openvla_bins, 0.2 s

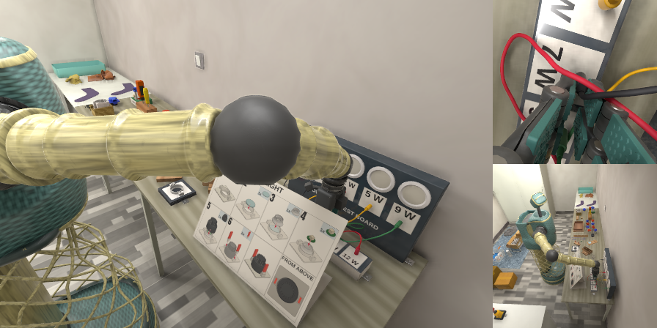R 261 199 856, 0 87 50, 76 -32 56, 11. Base. Camera 685, 4 -85 -53

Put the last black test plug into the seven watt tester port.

128 128 128 128 128 128 59 128 128 128
